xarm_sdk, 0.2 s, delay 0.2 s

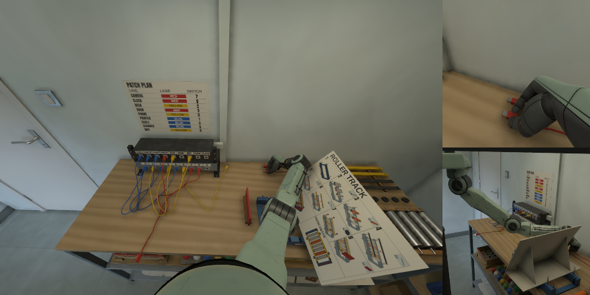R 759 -300 21, 4 36 -93, 99 -11 0, 1, tips 20 41 148, 22 69 150, 8 52 82, -14 49 73. Base. Head 0 41. Camera 114 0 782, 75 0 -66, 0 -100 0
arm.set_servo_cartesian([759.4, -300.1, 21.1, -180.0, -21.1, 83.5])
arm.set_gripper_position(6)
arm.move_thumb(20.5, 40.6, 148.5)
arm.move_index(22.3, 68.6, 149.7)
arm.move_middle(8.1, 52.4, 82.0)
arm.move_ring(-13.6, 48.5, 73.3)
base.move(0.0, 0.0, 0.0)
head.move(0.2, 41.4)

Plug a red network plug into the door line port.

arm.set_servo_cartesian([752.8, -291.2, 62.5, -179.0, -21.0, 81.7])
arm.set_gripper_position(0)
arm.move_thumb(21.2, 58.6, 142.5)
arm.move_index(24.1, 52.7, 143.8)
arm.move_middle(8.1, 52.4, 76.8)
arm.move_ring(-13.6, 50.4, 68.4)
base.move(0.1, 0.0, 0.0)
